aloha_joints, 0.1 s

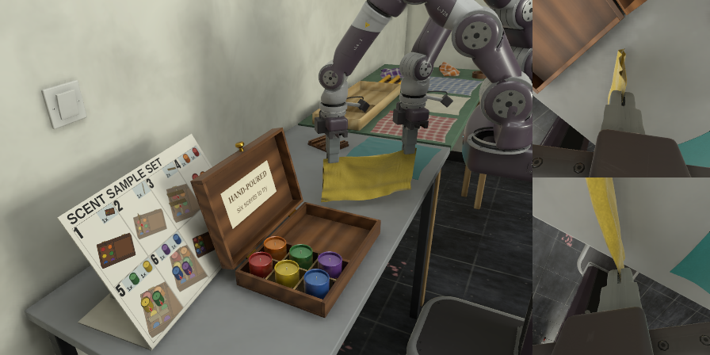R joints -55 26 13 108 0 32 13, 279 119 157, 0 1 -100, 67 -74 0, 2. L joints 11 30 7 108 0 33 31, 441 261 159, 1 0 -100, 66 -75 1, 2. Torso joints 724. Base. Camera -5 1253 650, 50 -74 -45, -85 -53 -6
[0.185, 0.527, 0.130, 1.892, 0.005, 0.583, 0.535, 0.02, -0.952, 0.459, 0.230, 1.879, 0.001, 0.564, 0.219, 0.02, 0.724, 0.000, 0.000, 0.000]

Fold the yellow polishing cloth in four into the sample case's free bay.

[0.185, 0.527, 0.131, 1.893, 0.007, 0.584, 0.524, 0.02, -0.959, 0.460, 0.229, 1.877, -0.005, 0.567, 0.242, 0.02, 0.724, 0.000, 0.000, 0.000]
